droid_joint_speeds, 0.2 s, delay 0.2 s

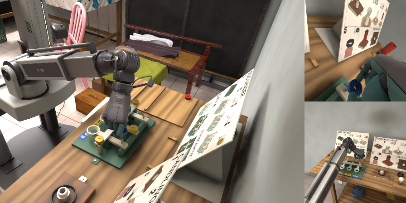R joints -3 112 135 -34 -95 60, 681 -66 102, 1 1 -100, 42 -91 0, 6, tips 18 28 105, 18 66 105, 7 32 70, -8 29 64, -17 31 57. Torso joints 414. Base. Camera 1022 -488 658, -39 69 -61, 83 55 9

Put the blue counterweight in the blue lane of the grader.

[0.00, 0.00, 0.000, 0.00, 0.00, 0.00, 1.00, 0.000, 0.000, 0.000, 0.000, 0.000, 0.000, 0.000, 0.000, 0.000, 0.000, 0.000, 0.000, 0.000, 0.000, 0.000, 0.000, 0.000, 0.000, 0.00]
